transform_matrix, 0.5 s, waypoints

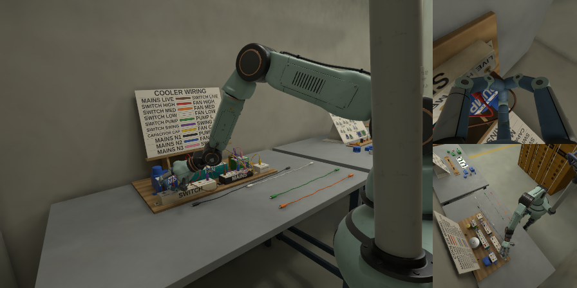R 647 308 891, 62 60 -50, 36 35 86, 0, tips 0 -9 130, 7 1 134, -9 1 134. Base. Camera -175 567 1227, 82 -53 -22, -55 -83 -6
matrix: -0.697 0.356 0.623 0.647 0.718 0.354 0.600 0.308 -0.007 0.865 -0.502 0.891; gripper: 0.000; thumb: 0.000 -0.009 0.130; index: 0.007 0.001 0.134; middle: -0.009 0.001 0.134
base: 0.000 0.000 0.000

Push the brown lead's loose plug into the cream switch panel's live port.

matrix: -0.697 0.364 0.618 0.646 0.717 0.359 0.597 0.308 -0.004 0.860 -0.511 0.875; gripper: 0.004; thumb: 0.000 0.000 0.124; index: -0.014 -0.008 0.115; middle: 0.012 -0.007 0.116
